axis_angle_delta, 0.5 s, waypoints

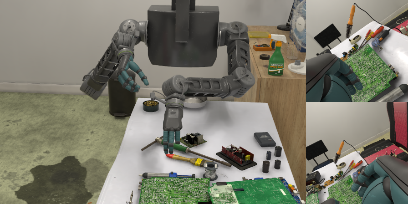R 598 -121 295, 39 72 -57, 84 -53 -9, 35, tips 15 22 125, 23 72 126, 6 72 125, -10 40 66. L 712 -8 108, 14 1 -99, -99 -4 -14, 34, tips 15 -23 125, 23 -71 126, 6 -71 125, -10 -40 67. Camera 1985 87 820, -91 -11 -39, -12 99 0

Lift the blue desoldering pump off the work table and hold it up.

right position: -0.2 1.8 0.9; rotation: 0.85 -0.14 -0.51 10.5; gripper: 3.5; thumb: 0.0 0.0 0.0; index: 0.0 0.0 0.0; middle: 0.0 0.0 0.0; ring: 0.0 0.0 -0.1
left position: 2.5 -1.9 -4.7; rotation: -0.11 -0.99 -0.04 1.4; gripper: 3.4; thumb: 0.0 0.1 0.0; index: 0.0 0.0 0.0; middle: 0.0 0.0 0.0; ring: 0.0 0.0 -0.1
